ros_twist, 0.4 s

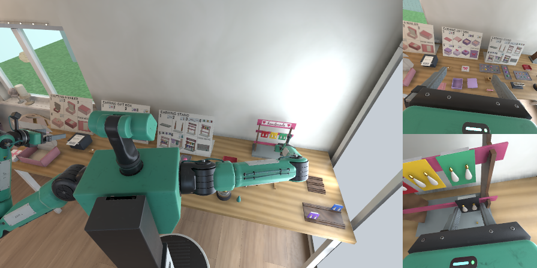R 577 -811 90, 73 -20 -65, -25 -97 2, 47. L 336 452 488, 80 -29 -53, -34 -94 0, 110. Base. Camera -413 -236 1096, 76 -2 -65, -3 -100 -2

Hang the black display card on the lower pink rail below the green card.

right_twist: {linear: {x: -0.004, y: 0.001, z: -0.026}, angular: {x: 0.00, y: 0.00, z: 0.00}}
right_gripper: {position: 0.045}
left_twist: {linear: {x: 0.000, y: 0.000, z: 0.000}, angular: {x: 0.00, y: 0.00, z: 0.00}}
left_gripper: {position: 0.110}
cmd_vel: {linear: {x: 0.000, y: 0.000}, angular: {z: 0.000}}
